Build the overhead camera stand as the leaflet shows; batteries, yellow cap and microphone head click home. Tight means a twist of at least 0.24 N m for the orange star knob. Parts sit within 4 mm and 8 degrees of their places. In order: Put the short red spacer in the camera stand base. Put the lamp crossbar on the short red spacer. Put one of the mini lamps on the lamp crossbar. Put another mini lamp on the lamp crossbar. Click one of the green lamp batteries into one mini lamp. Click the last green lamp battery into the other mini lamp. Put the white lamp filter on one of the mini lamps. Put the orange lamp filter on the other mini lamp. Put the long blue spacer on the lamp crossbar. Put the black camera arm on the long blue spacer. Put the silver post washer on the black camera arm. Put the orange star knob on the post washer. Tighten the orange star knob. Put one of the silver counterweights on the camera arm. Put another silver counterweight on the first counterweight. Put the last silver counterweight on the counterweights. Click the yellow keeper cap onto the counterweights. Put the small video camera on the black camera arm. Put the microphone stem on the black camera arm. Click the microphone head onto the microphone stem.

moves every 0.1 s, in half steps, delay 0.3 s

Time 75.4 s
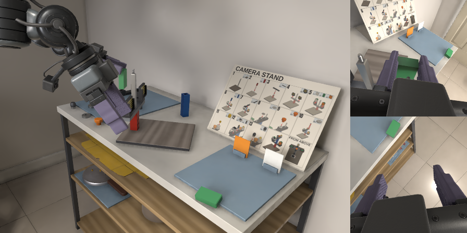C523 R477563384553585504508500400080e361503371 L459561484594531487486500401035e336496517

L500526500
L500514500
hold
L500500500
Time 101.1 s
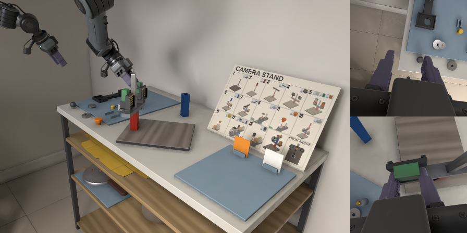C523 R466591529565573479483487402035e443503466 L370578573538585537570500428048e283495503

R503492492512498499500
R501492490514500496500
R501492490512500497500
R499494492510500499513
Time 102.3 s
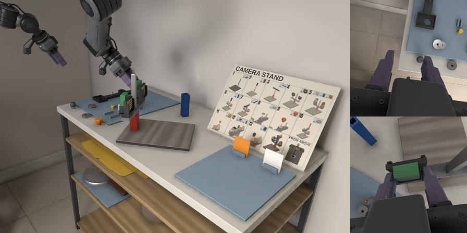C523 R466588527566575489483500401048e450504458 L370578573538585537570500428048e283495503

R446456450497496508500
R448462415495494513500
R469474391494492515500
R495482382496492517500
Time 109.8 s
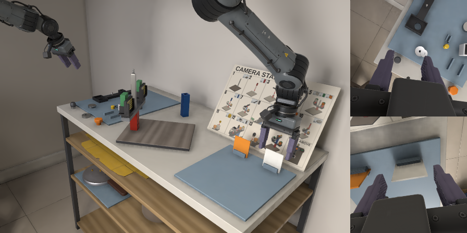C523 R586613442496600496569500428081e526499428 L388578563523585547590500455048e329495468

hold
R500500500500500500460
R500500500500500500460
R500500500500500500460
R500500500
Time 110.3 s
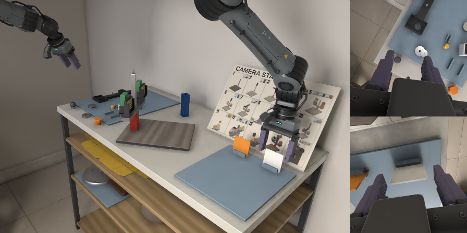C523 R586615442496600496570500429081e528499430 L388578563523585547590500455048e329495468

R500500500500500500460
R500500500500500500460
R500500500500500500490
R500500500500500500490
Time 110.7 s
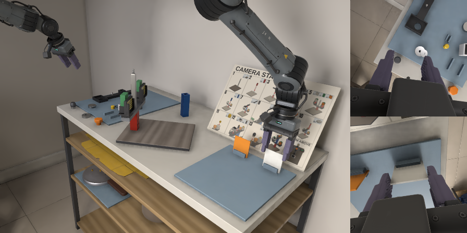C523 R586615442496600496570500429060e528499430 L388578563523585547590500455048e329495468

R500500500500500500490
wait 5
R500486500
R498470502500502500500
R481458508500506500500
R456452517500510500500
R423458527500516500500
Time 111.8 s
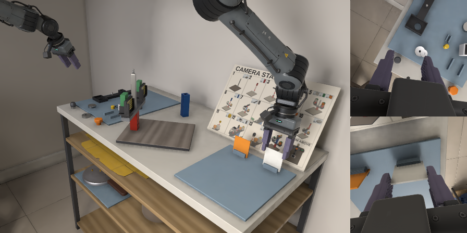C523 R586612442496600496570500428060e527499429 L388578563523585547590500455048e329495468

R401462533500520500500
R389466537500524500500
R387466537502524500500
R387466537502524500500
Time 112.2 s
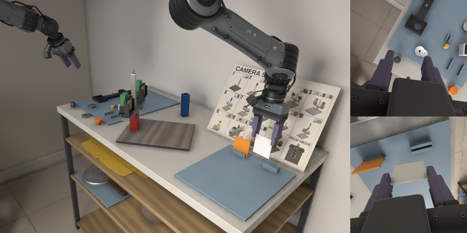C523 R577604446496600496564499423060e513504419 L388578563523585547590500455048e329495468

R387466537500524500500
R388468539500524500500
R388468539500524500500
R388466539500524500500
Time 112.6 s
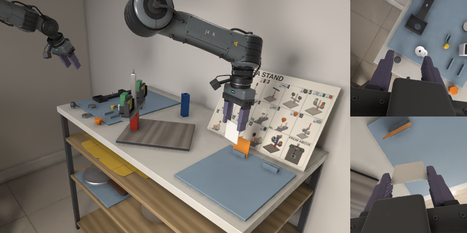C523 R550595454497600498548499412060e487510417 L388578563523585547590500455048e329495468

R388466539502524498500
R390466539502524498500
R389466537500524500500
R392466540502524500500
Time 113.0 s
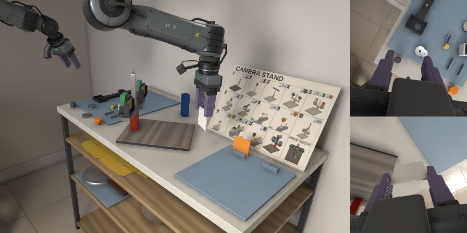C523 R526587463498600498531499405060e464508418 L388578563523585547590500455048e329495468

R392466540502524498500
R390464539502524500500
R388464539502522500500
R392466538502522500500
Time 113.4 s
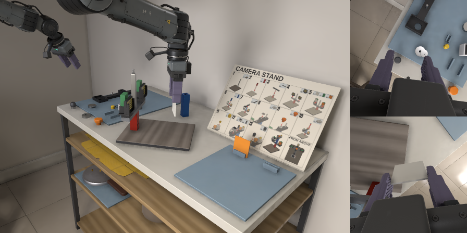C523 R502579471499600499512499401060e456499403 L388578563523585547590500455048e329495468

R401470533500520500500
R415476528500518500500
R434484524500514500500
R465502514500508500500
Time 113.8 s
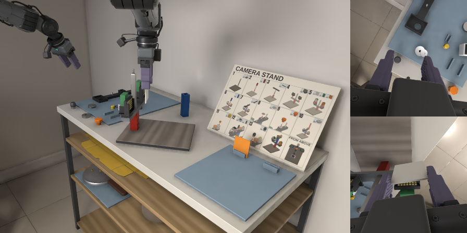C523 R478571479500600499495499400060e483495391 L388578563523585547590500455048e329495468

R485516508
R498514502
R502504502502500500500
hold
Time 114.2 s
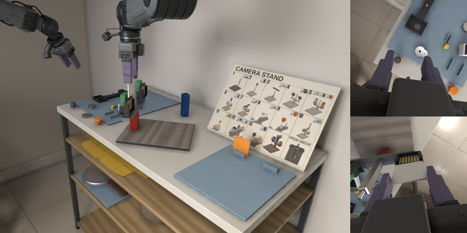C523 R465569483500600499486499401060e499499400 L388578563523585547590500455048e329495468

hold
R500500502
hold
R500504500500502500500
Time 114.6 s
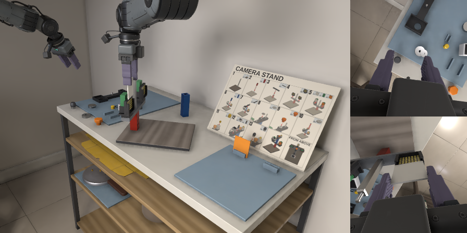C523 R465571483500600500486500401060e500500401 L388578563523585547590500455048e329495468

R500508500500506502500
R500510500500506502500
R498510498
R500510500
R500512500
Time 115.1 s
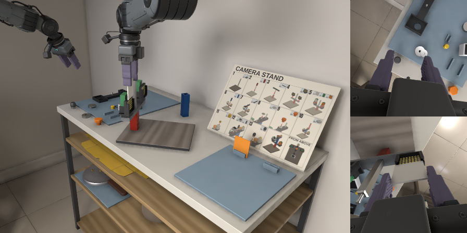C523 R465571483499600500484500401060e498500400 L388578563523585547590500455048e329495468

R498512500
R500512500
R500510500
R500512498
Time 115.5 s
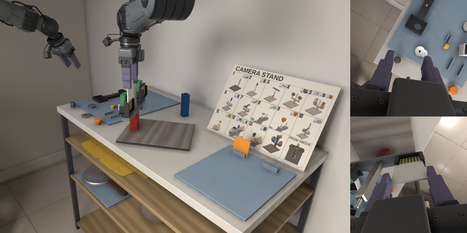C523 R465574483499600500483500402060e498500400 L388578563523585547590500455048e329495468

R500514498
R500514500
R498510500
R500510500
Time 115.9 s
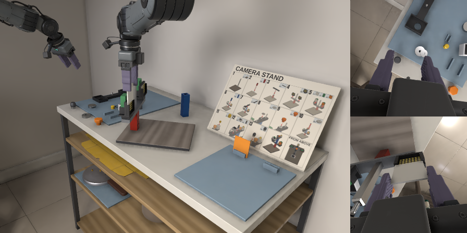C523 R465576483499600500483500402060e498500401 L388578563523585547590500455048e329495468

R500512500
R500512500
R500510500
R500510500
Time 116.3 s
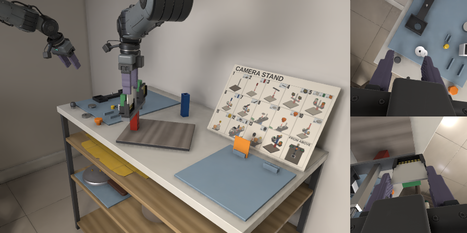C523 R465579483499600500483500401060e497501401 L388578563523585547590500455048e329495468

R500510500e502502504
R500512500e502502504
R502512500e500502502
R500510500e498502502
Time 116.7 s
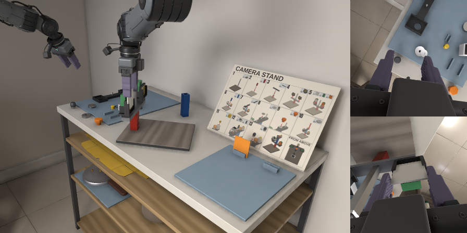C523 R465581483499600500483500401060e497501402 L388578563523585547590500455048e329495468

R500510500e500502502
R500508500e500502502
R500504500
R500502500
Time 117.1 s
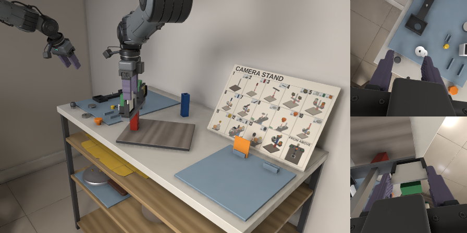C523 R465584483499600500483500401060e497501402 L388578563523585547590500455048e329496468

hold
hold
hold
R500502500500500500513
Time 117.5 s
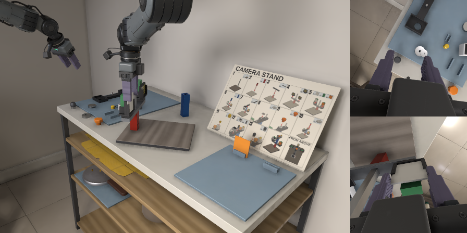C523 R465585483499600500483500401060e497502403 L388578563523585547590500455048e329496467

hold
hold
hold
hold
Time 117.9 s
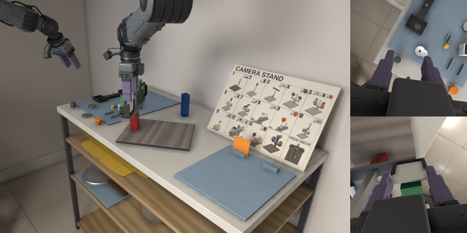C523 R465585483499600500483500401060e497502403 L388578563523585547590500455048e329496467

hold
R500492500
R500478500
R500476500
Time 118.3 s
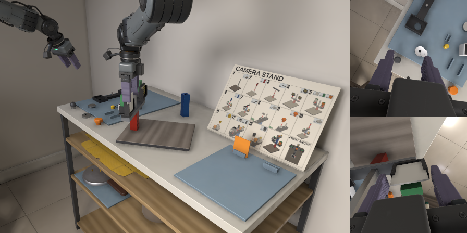C523 R465585483499600500483500401073e497502403 L388578563523585547590500455048e329496467

R500486502e506496499
Re510498503
R508494499500498500508
R530476495500494502500
